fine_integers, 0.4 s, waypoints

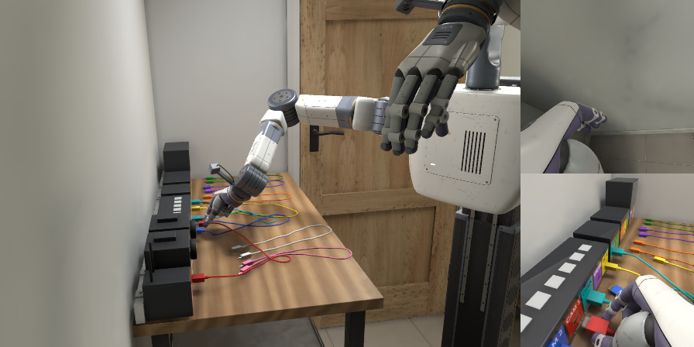R 464 -577 41, 49 -29 -82, -50 -87 0, 7, tips 17 32 124, 15 63 125, 7 45 63, -10 43 56, -22 42 51. L 602 170 433, 0 0 -100, -100 0 0, 96, tips 15 12 123, 21 -106 124, 4 -106 125, -13 -107 122, -28 -104 102. Base. Camera 1104 463 551, -61 -74 -29, -77 64 -2
46388,-57695,4071,27563,-7383,8673,653,1662,3208,12440,1522,6263,12530,652,4459,6304,-1022,4301,5616,-2169,4151,5104,60150,17018,43263,22213,-22209,2,9600,1508,1200,12308,2108,-10565,12424,400,-10619,12530,-1252,-10691,12154,-2812,-10437,10222,0,0,0

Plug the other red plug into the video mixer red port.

47404,-58229,4145,27563,-7218,8565,0,1765,4673,11960,1735,4868,12094,649,4473,6315,-1060,4257,5567,-2127,4150,5107,60160,17026,43256,22212,-22208,2,9600,1508,1200,12308,2108,-10565,12424,400,-10619,12530,-1252,-10691,12154,-2812,-10437,10222,0,-1,0
